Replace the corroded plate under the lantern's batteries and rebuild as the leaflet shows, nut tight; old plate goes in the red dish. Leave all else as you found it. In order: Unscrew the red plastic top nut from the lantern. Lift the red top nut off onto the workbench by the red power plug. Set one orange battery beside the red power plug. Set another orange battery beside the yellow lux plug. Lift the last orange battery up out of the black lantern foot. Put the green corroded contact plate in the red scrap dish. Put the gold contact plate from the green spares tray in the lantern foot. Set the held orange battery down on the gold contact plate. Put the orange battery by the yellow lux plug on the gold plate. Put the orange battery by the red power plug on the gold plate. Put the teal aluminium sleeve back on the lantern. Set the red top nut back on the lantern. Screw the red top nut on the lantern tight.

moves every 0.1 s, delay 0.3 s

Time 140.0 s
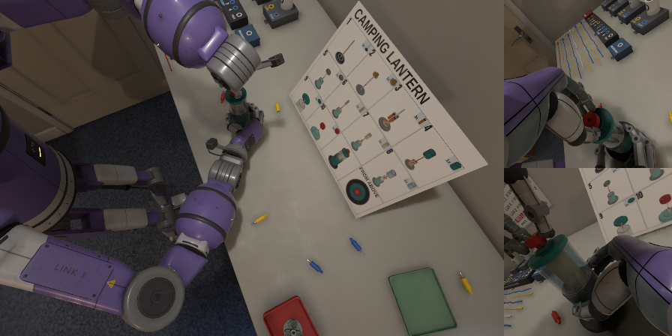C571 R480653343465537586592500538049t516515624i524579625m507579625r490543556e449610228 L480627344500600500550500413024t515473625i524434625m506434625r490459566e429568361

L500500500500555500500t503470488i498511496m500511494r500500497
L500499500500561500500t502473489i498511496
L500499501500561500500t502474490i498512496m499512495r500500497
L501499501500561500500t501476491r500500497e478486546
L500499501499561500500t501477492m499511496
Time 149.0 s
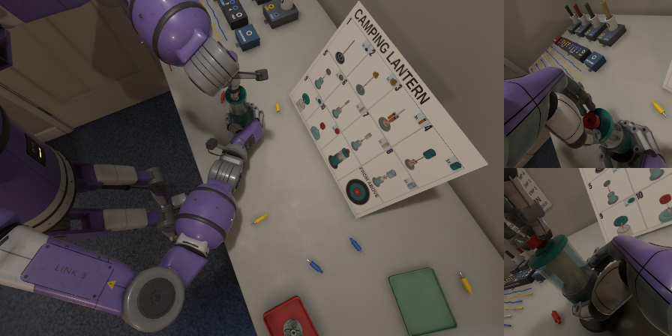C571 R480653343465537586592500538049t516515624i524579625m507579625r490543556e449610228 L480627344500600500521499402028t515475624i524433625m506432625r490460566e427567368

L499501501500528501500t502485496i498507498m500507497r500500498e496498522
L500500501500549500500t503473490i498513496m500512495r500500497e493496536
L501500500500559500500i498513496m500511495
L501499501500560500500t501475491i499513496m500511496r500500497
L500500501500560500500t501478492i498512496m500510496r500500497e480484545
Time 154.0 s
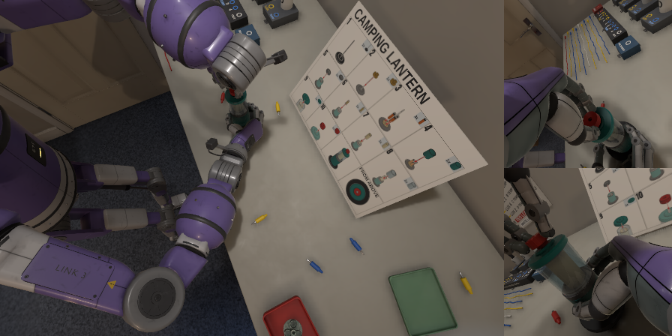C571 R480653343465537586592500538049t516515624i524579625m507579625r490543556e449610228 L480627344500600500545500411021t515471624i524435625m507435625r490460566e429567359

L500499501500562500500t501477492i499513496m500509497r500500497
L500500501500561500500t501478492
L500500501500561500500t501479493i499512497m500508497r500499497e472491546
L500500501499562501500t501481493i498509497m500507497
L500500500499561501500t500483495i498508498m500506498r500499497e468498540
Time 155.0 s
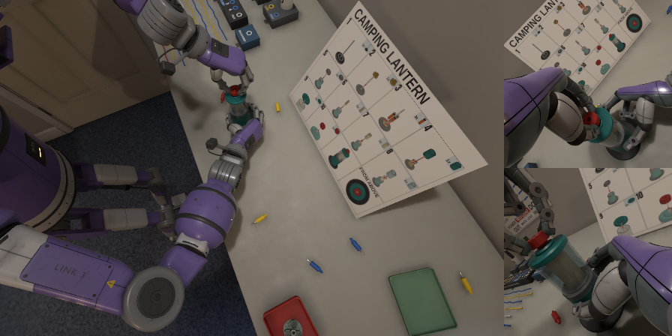C571 R480653343465538586592500538049t516515624i524579625m507579625r490543556e449610228 L479627344499600501400499510018t515470624i523437625m506437624r490458557e408560400

L501499500499538499500t501485495e501524502
L501499499499538499500e505538498
Rt500529493i497486498m500486496 L501500500500543500500e512546488
L500500500500548500500t500487496i499506498m500505498
L500500499499535500500t500495499i499503499m500502499
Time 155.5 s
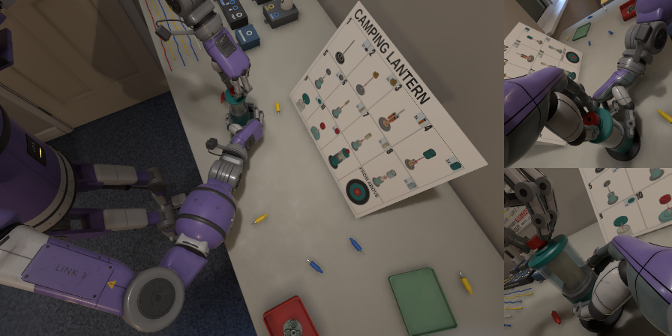C571 R480653343465538586592500538049t516515624i524579625m507579625r490543556e449610228 L479627344500600500431500572018t515470624i524437625m506437624r490457556e404565405

L500500499500517500500t500501500i500499500m500499500
Lt500501500
Rt500530493i498485498m500485497 Lt500501500i500498500m500497500
Lt500501500i500497500m500497500
Lt500503500i500496500m500496500
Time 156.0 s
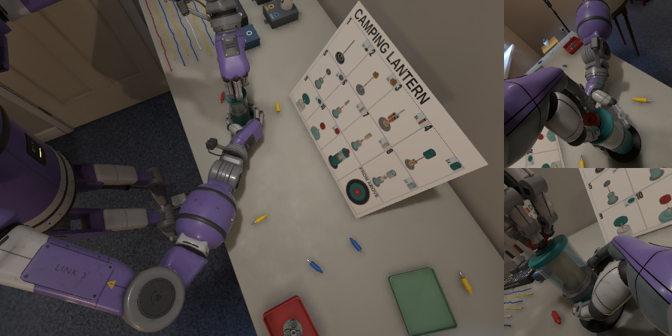C571 R480653343465537586592500538049t516515624i523579625m507579625r490543556e449610228 L479627344500600499480501598021t515472624i524437625m506436624r490457556e410579398

Lm500498500
L501500500500486500500
L501501500500467500500i500498500m500499500r500502504
L500500501500456500500t500501500m500499501r500503506
L499500501500455500500r500503507e484480517
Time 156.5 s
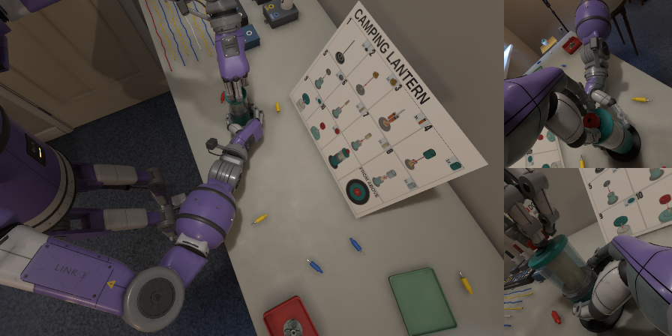C571 R480653343465537586592500538049t516515624i523579626m507579625r490543556e449610228 L479627344500600500478500598028t515475624i524432625m506432624r490457556e411579397

L499500500500458500500m500499501r500501506
L500500499499458500500e496491504
L500500499499457499500r500499503
L500500500500455500500
L501499500500451500500
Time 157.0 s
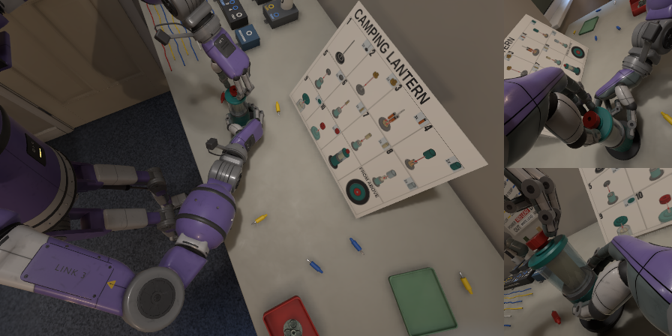C571 R480653343465537586592500538049t515515624i523579626m508579625r490543556e449610228 L479627344499600501417499555031t515476624i524431625m506431625r490461564e403572406

L502500500500445500500
L501500500501441500500e531501465
Rt500529493i499486498 L501500500501439500500
L501500500501439500500e532504453
L499502499501438501500e530493449
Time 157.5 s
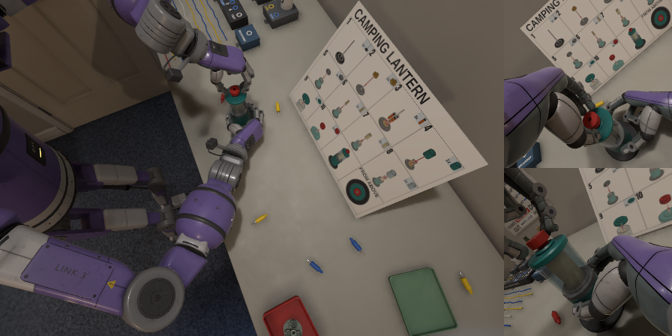C571 R480653343465537586592500538049t515515624i523579626m508579625r490543556e449610228 L479627344500600499405499469031t514476624i524431625m506431625r490460566e409572400

L498501499501438502500e526476447
L499499500501439501500m500501500e521479448
L500498500501438501500t501495500i500505500m500505500
L500499500500439501500e512503453
L499501500500455501500m500505500e507499465
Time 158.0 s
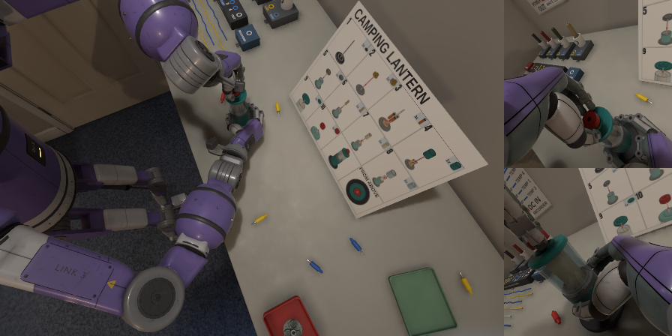C571 R480653343465537586592500538049t516515624i524579626m508579625r490543556e449610228 L480627344501600499486499401031t514476624i524431625m506430625r490460566e424569376

Lt500501500i500501500m500501500
L500500500500511500500t501492498i499504499m500504498r500500499
L500500500500538500500t502481494i498509497m500509496r500500497e494499529
L500500501500554500500t503472490i498514496m500513494
L501500501500559500500t502474491r500500497
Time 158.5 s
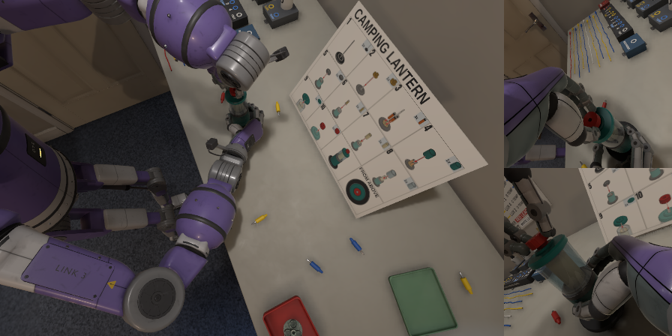C571 R480653343465537586592500538049t516515624i524579626m508579625r490543556e449610228 L479627344500600500554500416023t515473624i524435625m506436626r490460566e429568357

L500500501500561500500r500500497
L500500500500560500500t502477492i498511497m499511496e478485546
L500500500499562500500t502480493i498509497m499509497r500500497
L500500500499560501500t501483494i498507497m499507497r500500497e471492545
L500500500499560500500t501486496i499506498m500506498
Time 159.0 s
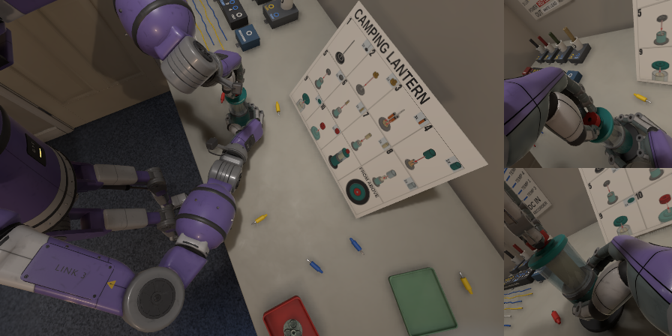C571 R480653343465537586592500538049t516515624i524579626m508579625r490543556e449610228 L479627344500600500458500409018t515470624i524438625m507437624r490460561e424564376

L500500500499561500500t500489497i499506498m500505498r500499497e469498538
L500500500499555500500
L501500500499546500500
L501500500499541500500r500499499
L501500500499540500500
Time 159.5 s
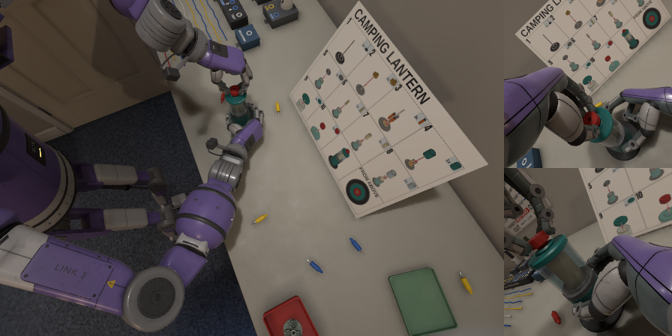C571 R480653343465537586592500538049t516515624i524579626m508579625r490543556e449610228 L479627344499600501400500496019t516470624i524436625m505437625r490459557e409560399

L500500500499539500500
Rt501528493i499487498m498486496 L501500499499537500500e502524500
L501500499500538500500t499487496i499507498m501506498r500499500e506538495
L500500500500544500500e513543486
L500500500500546500500t498490498i500505499m500504499
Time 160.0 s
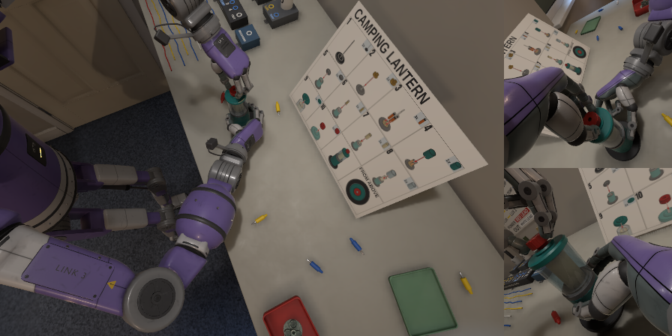C571 R480653343465538586593500538049t516515624i524579626m508579625r490543556e449610228 L479627344500600500424500565019t516470624i523436625m505437625r490458556e404563405

Rt501530493i499486498m499485497 L499500499500532500500t499497500i500501500m500501500
L499501499500513500500t499501500i500499500m499499500r500501500
Lt499501500i500498500m500498500
Lt499502500i500497500m500497500
Lt499502500i500497500m500497500
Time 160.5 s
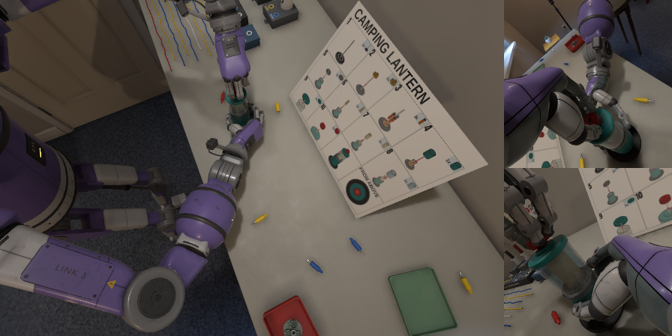C571 R480653343465537586592500538049t516515624i524579625m506579625r490543556e449610228 L480627344500600500479500598020t518472625i524437625m506438625r490457556e410579398

Lt499504500i500496500m500496500
Rt500529493i498487498m500486496 L501500501500498500500
L501500501500483500500t499502500m500497500r500501505
L500500501501464500500i500499500m501498500r500502506
L499500501500455500500t499500500i500499500r500502506
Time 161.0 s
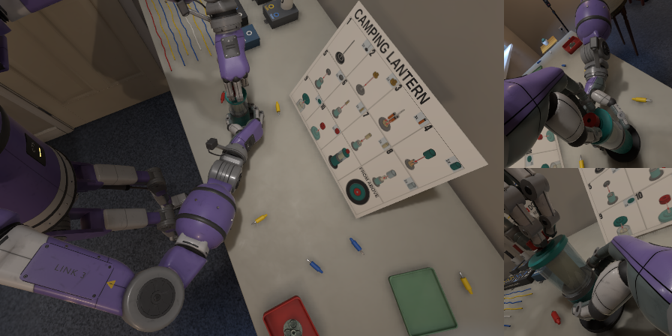C571 R480653343465537586593500538049t516515624i524579625m506579625r490543556e449610228 L479627344500600500479500598028t517475625i524432625m505433625r490458556e411579397

L499500500499457499500r500501505e486481515
L500500499500459500500t499500500r500500504e492486508
L500500499500457500500e497506502
L500500499500452500500r500500502e503525496
L501500500500449499500t500496500i500503500m500503500
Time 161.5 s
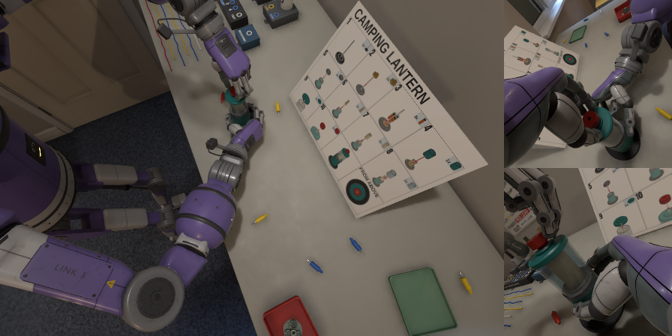C571 R480653343465537586593500538049t516515624i524579625m507579625r490543556e449610228 L479627344500600501425500566031t516476625i524431625m506430625r490460563e404574405

L501500500500444499500t500494500i500504500m500505500
L501499500500447499500i500504500
L500500500500467500500t500496500i500504500m500504500
L500500500501494501500t500493498m500503499
L500501501501525501500t502481494i499507498m500508497r500500497
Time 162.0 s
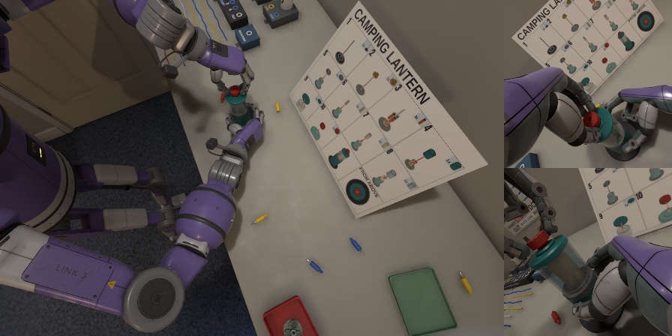C571 R480653343465537586593500538049t515515624i524579625m507579625r490543556e449611228 L479627344500600499402500481024t515473625i524433625m506434625r490460566e407580401

L500501501500546501500t502476491i498509496m499510495e478496523
L500500501500552500500t501479493i499509497r500500497e478492522
L500500500500551500500t498479492i499511496m500510496r500500497
L501500500499548500500t495479493i499511497r500500497e492495508
L501499500499546500500t493480493
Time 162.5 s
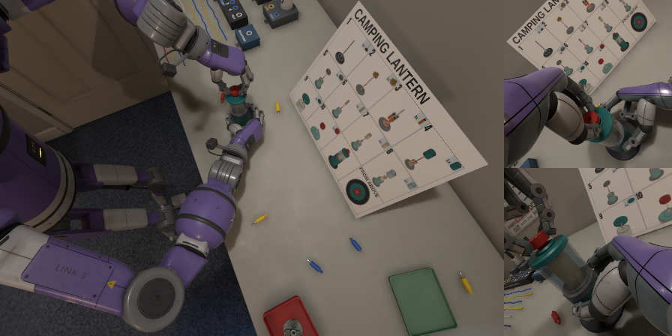C571 R480653343465538586593500538049t515515624i524579625m507579625r490543556e449610228 L479627344499600500400499506018t519468624i523435625m506437624r490460564e406580402

L501499500499545500500t492481493r500500497
L501499500499547500500t491482494i499509498m500509497
L501499500499549500500t490484494i499508498m500508497r500499497
L500499499499540500500t489486495i499508498m500507498
L499500498499522500500t491488496i499507498m501505498
